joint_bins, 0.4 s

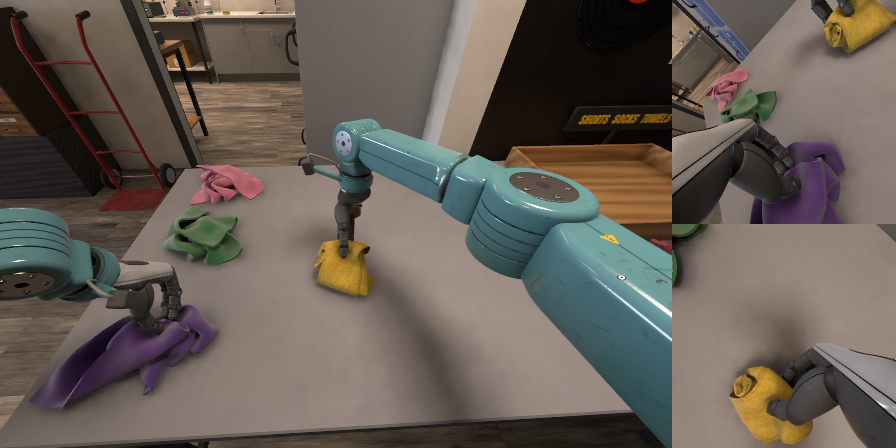R joints 97 -3 -89 37 94 -94 45, 549 -16 868, -74 6 -67, 67 -5 -74, 13, tips 15 31 125, 21 60 126, 4 59 126. L joints 88 77 -83 137 66 -77 58, 398 284 872, -28 2 -96, -96 6 28, 15, tips 15 -31 124, 21 -60 126, 4 -61 126. Torso joints 222. Base. Head 0 43. Camera 187 0 1281, 73 0 -68, 0 -100 0

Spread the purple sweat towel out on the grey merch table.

128 128 128 128 128 128 128 0 128 128 128 128 128 128 128 128 128 128 128 128 128 128 128 128 1 128 124 128 128 135 127 128 134 127 128 128 128 128 128 128
